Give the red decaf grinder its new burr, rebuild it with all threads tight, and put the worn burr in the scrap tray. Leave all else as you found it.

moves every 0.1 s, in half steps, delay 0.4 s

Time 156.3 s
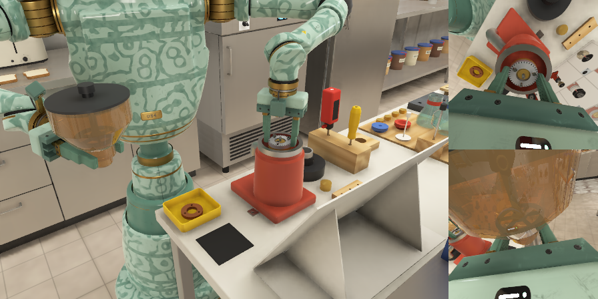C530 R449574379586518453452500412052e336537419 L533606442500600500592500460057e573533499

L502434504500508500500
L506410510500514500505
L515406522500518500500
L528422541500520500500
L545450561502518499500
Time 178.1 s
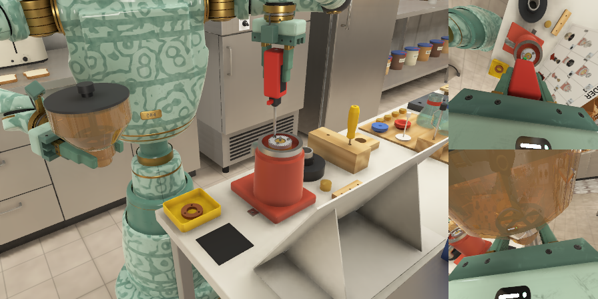C530 R449574379586518453452500412052e336537419 L530566447500600498577499437042e574527502

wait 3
L501506502502500499500
L502496504502494499500
L502492504
L502482506
L509454516502506499500
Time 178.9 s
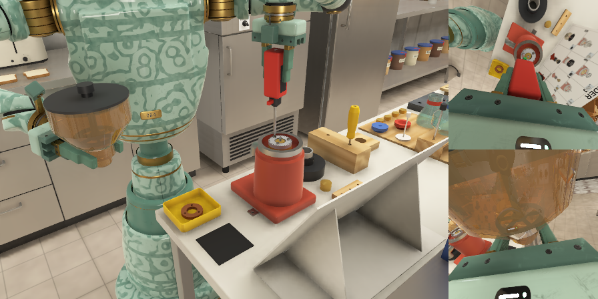C530 R449574379586518453452500412052e336537419 L530566447500600499577500436042e574527502

L520434528502512499500
L541464548499514498500
L558508567500512500500
L564534575500510500500
L564542575500510500500
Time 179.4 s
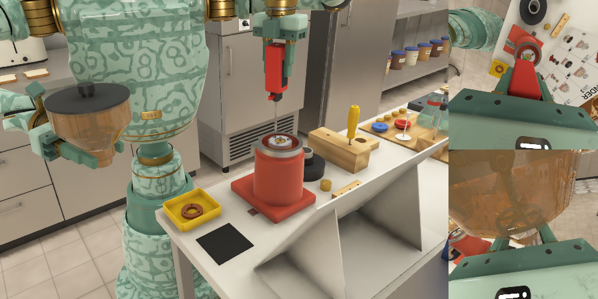C530 R449574379586518453452500412052e336537419 L531562448499600500578500437042e574524503

L560542572500512500500
L560540572502512499500
L560540572501510497500
L560542572499510498500e459512595
L563542574499510498500e455522586
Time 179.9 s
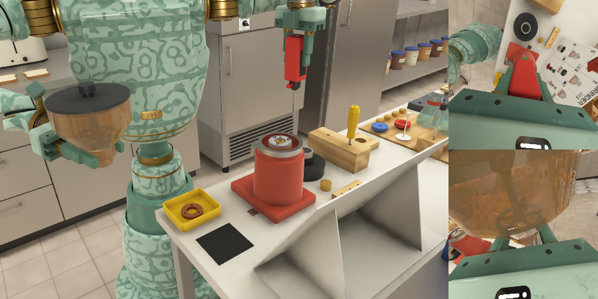C530 R450574379586518453452500412052e336537420 L546563465499600500570500428042e574526529

L563540574500510500500
L562540572500510500500
L562540572499510498500e455528558
L562540572501512497500e460538545
L558538567501510497500
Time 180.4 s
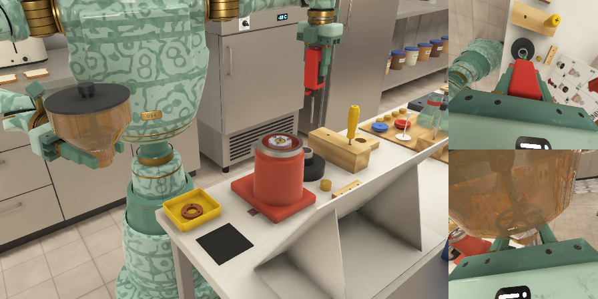C530 R449574379586518453452500412052e336537419 L563576485500600500562500422042e564529557

L537522541500506500500
L512504512500502500500
hold
hold
hold
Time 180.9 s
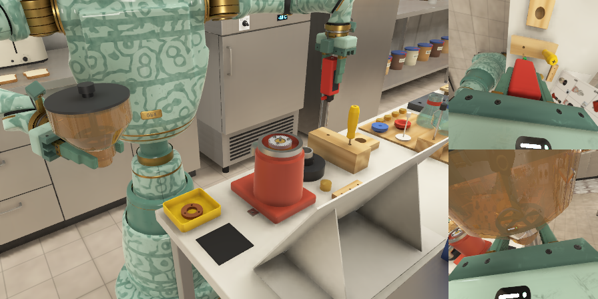C530 R449574379586518453452500412052e336537420 L580588506500600500554500416042e552537572

hold
hold
L500496500
hold
hold
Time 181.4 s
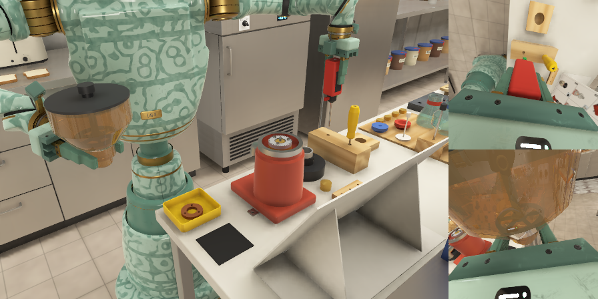C530 R449574379586518453452500412052e336537419 L581588507500600500553500415042e551538572

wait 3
L497514497
L496530495
L497528497
L498522501
L498518501e496516502
L498520501
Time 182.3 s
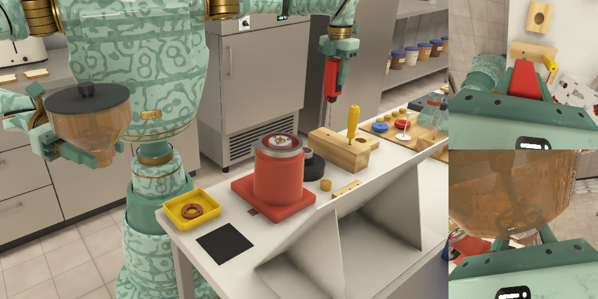C530 R449574379586518453452500412052e336537420 L581590507500600500553500415042e552538572

L500530500
L501540502
L501546502e496520500
L500546500e497522497
L500536500e498516496
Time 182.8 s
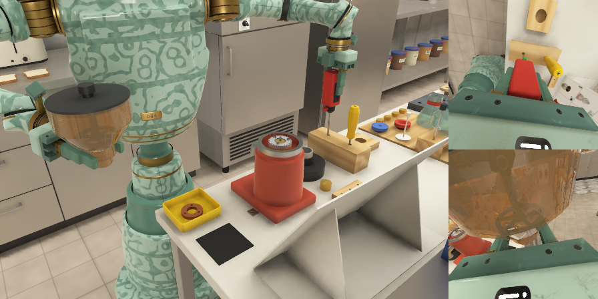C530 R449574379586518453452500412052e336537419 L581597506500600500553500415042e551542572

L500524500e497512499
hold
L497502499
hold
hold
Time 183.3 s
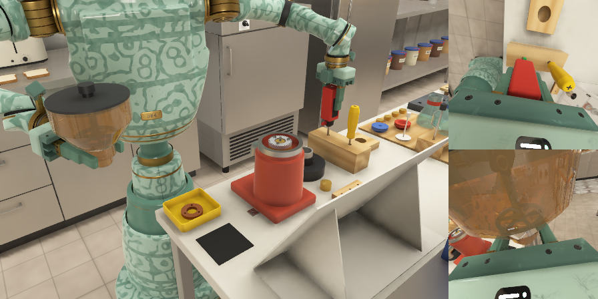C530 R449574379586518453452500412052e336537419 L581610507500600500553501415042e551546571

L500498500
L500496500
hold
L497498499499500498521
hold
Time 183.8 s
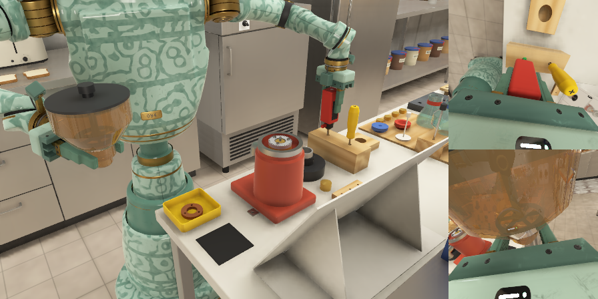C530 R449574379586518453452500412052e336537419 L581611507500600500553501415042e551547571

hold
hold
L501492502
L501456502
L499418503e502472506
